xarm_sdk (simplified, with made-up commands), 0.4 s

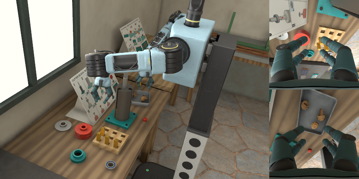R 295 -247 131, 0 0 -100, -81 -59 0, 44, tips 19 -30 131, 19 30 131, -19 30 131, -19 -30 131. L 418 102 188, -6 20 -98, -98 -19 3, 29, tips 19 22 131, 19 -23 131, -19 -22 131, -19 23 131. Base. Camera -81 1073 954, 27 -80 -53, -92 -37 11
right.set_servo_cartesian([295.1, -246.7, 130.7, 179.9, 0.1, -54.1])
right.set_gripper_position(335)
right.move_thumb(18.6, -29.9, 131.3)
right.move_index(18.6, 30.3, 131.3)
right.move_middle(-18.6, 29.8, 131.0)
right.move_ring(-18.6, -29.8, 130.8)
left.set_servo_cartesian([418.2, 101.7, 188.2, 178.4, 12.0, -79.6])
left.set_gripper_position(219)
left.move_thumb(18.6, 22.5, 130.9)
left.move_index(18.6, -22.5, 131.2)
left.move_middle(-18.6, -21.8, 130.6)
left.move_ring(-18.6, 22.5, 130.8)
base.move(0.0, 0.0, 0.0)

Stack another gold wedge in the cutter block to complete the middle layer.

right.set_servo_cartesian([295.2, -246.5, 130.8, 179.8, 0.1, -54.1])
right.set_gripper_position(336)
right.move_thumb(18.6, -29.7, 131.3)
right.move_index(18.6, 30.1, 131.3)
right.move_middle(-18.6, 30.0, 131.4)
right.move_ring(-18.6, -30.1, 130.8)
left.set_servo_cartesian([365.2, 161.0, 110.1, 180.0, 11.9, -88.8])
left.move_index(18.6, -22.6, 131.2)
left.move_middle(-18.6, -22.1, 130.7)
left.move_ring(-18.6, 21.8, 130.5)
base.move(0.0, 0.1, 0.0)
